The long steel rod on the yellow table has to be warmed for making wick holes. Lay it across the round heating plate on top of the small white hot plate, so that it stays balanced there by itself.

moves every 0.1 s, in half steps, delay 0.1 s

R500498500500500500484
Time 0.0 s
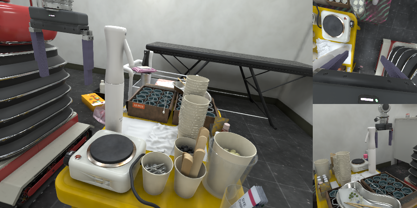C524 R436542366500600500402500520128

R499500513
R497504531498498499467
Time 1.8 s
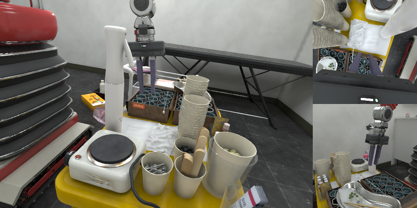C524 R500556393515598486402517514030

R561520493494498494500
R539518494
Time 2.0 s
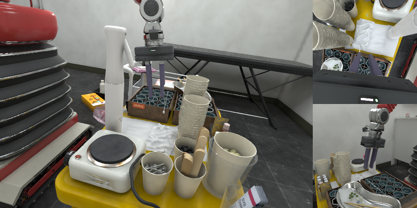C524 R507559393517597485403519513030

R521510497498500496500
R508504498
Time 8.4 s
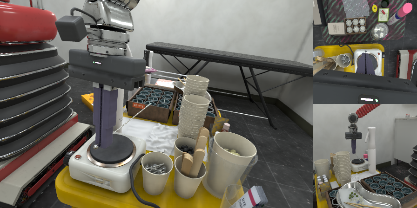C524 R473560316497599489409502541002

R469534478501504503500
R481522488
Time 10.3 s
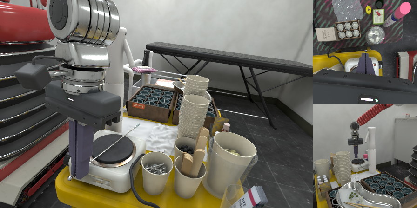C524 R466570311494599488411500545002

hold
hold
hold
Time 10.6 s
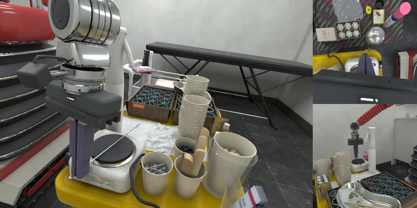C524 R466570311494599488411500545002

R500500500
hold
hold
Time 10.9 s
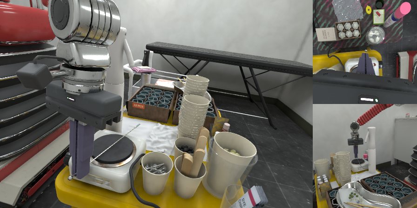C524 R466571311495599488411500545002

hold
R500500500499500502515
hold
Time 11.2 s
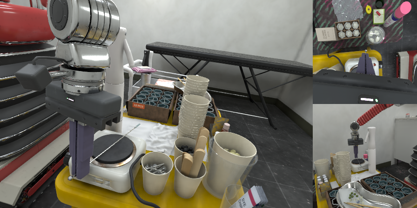C524 R466571311494599488411500545002

hold
hold
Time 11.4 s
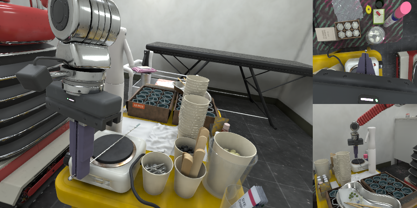C524 R466571311494599489411500545002

hold
hold
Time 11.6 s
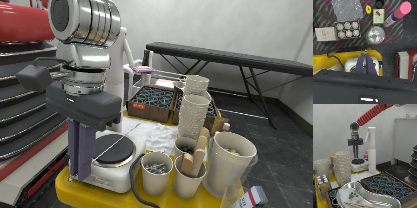C524 R466571311494599488411500545017

R500494500500500500515
R500480500
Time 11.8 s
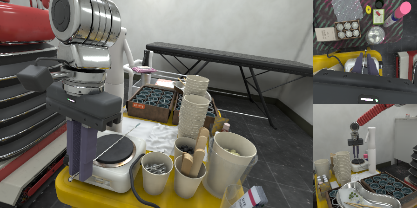C524 R466571311494599488411500545021

R500462500500500500521
R500440500
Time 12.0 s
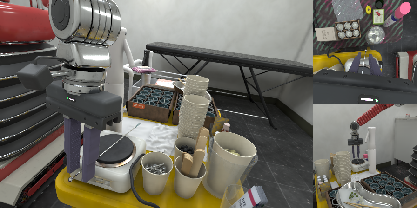C524 R466569311494599488411500545036

R499426502500500500521
R502410501
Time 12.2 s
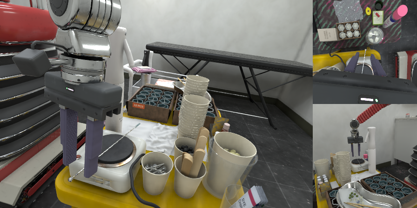C524 R466563311494599488410500545051

R502404501500500500522
R502416501
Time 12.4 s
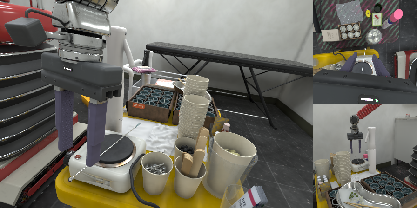C524 R467554311495599488410501545066

R499440502
R499468502
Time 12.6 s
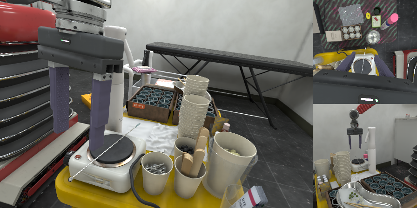C524 R467545311495599488410501545078

hold
hold
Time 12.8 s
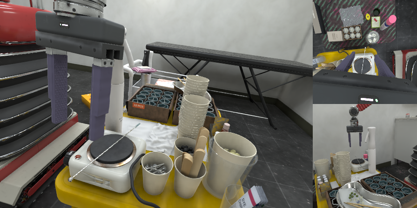C524 R467543311495599488410501545078

hold
hold
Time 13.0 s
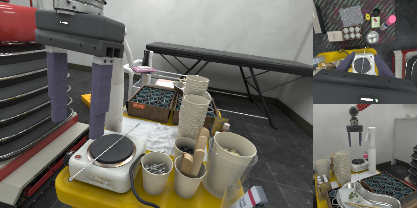C524 R467543311494599488410500545078

hold
hold
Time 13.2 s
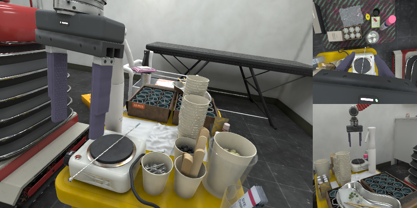C524 R467543311494599488410500545078

hold
hold
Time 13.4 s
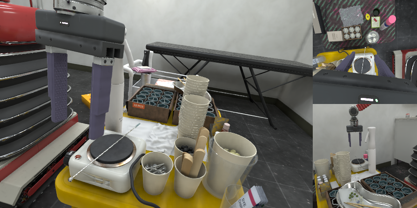C524 R467543311494599488410500545078

hold
hold
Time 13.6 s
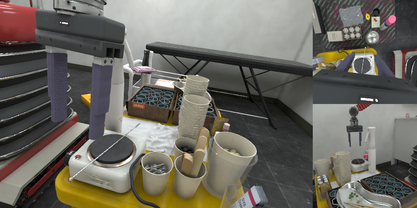C524 R467543311494599488410500545078

done
